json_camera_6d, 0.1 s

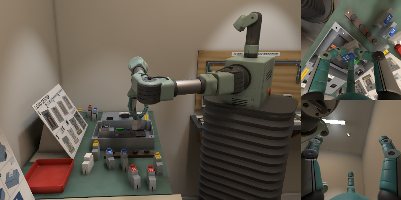R 437 -180 1524, -7 -91 -41, -51 -32 80, 142, tips 0 -82 147, 71 41 147, -71 41 147. L -68 75 1263, -4 99 15, -23 13 -96, 22, tips 0 18 145, 17 -9 146, -17 -10 146. Base. Camera 604, 1 -96 -29
{"right": {"position": [0.437, -0.180, 1.524], "rotation": [0.856, -0.265, 0.445, -0.513, -0.319, 0.797], "gripper": 0.142, "thumb": [0.000, -0.082, 0.147], "index": [0.071, 0.041, 0.147], "middle": [-0.071, 0.041, 0.147]}, "left": {"position": [-0.068, 0.075, 1.263], "rotation": [0.972, 0.075, -0.223, -0.231, 0.131, -0.964], "gripper": 0.022, "thumb": [0.000, 0.018, 0.145], "index": [0.017, -0.009, 0.146], "middle": [-0.017, -0.010, 0.146]}, "base": [0.000, 0.000, 0.000]}

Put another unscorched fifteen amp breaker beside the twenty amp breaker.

{"right": {"position": [0.437, -0.180, 1.525], "rotation": [0.856, -0.265, 0.445, -0.513, -0.320, 0.797], "gripper": 0.142, "thumb": [0.000, -0.082, 0.147], "index": [0.071, 0.041, 0.147], "middle": [-0.071, 0.041, 0.147]}, "left": {"position": [-0.053, 0.091, 1.313], "rotation": [0.998, -0.004, 0.057, 0.057, 0.126, -0.990], "gripper": 0.008, "thumb": [0.000, 0.007, 0.140], "index": [-0.001, 0.000, 0.136], "middle": [0.001, -0.001, 0.136]}, "base": [0.000, 0.000, 0.000]}
